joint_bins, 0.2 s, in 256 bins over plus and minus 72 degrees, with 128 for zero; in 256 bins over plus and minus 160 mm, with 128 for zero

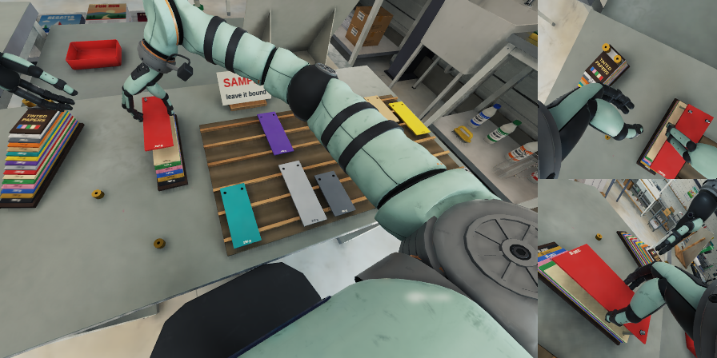R joints 92 27 -54 57 -106 86 114, 607 32 82, -3 1 -100, 6 100 0, 53, tips 15 3 104, 17 70 105, 3 69 105. L joints 130 51 -128 69 -57 77 -111, 621 161 148, -18 -70 -69, -33 -62 72, 30, tips 13 -18 104, 20 -60 106, 5 -61 105. Torso joints 177. Base. Head -26 49. Camera 171 -33 427, 42 -29 -86, -42 -90 9

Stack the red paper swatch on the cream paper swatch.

128 128 128 128 128 128 127 122 128 128 128 128 128 128 128 128 128 128 128 128 128 128 128 128 95 128 128 128 128 128 128 128 128 128 128 128 128 128 128 128
